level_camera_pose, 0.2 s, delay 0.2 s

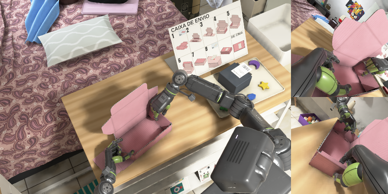R -2 1306 815, -13 99 -7, -76 -15 -63, 8, tips 15 32 124, 15 63 125, 7 45 60, -10 42 60, -21 40 54. L -155 1283 653, 75 19 64, 65 -1 -76, 43, tips 19 -8 124, 15 -87 125, 6 -44 74, -10 -40 66, -22 -39 59. Base. Camera 1347, -4 81 58, 100 5 0
R499826454487599493424485437008t500500500i500500500m500500500r500500500l500500500 L461821413575519564565499424043t500500500i500500500m500500500r500500500l500500500 B500500500

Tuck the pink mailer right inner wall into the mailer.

R500832454489599492423486437000t500503499i500499500m500499508l500500499 L461823414575520563565498424046t488502499i497495499m501501500
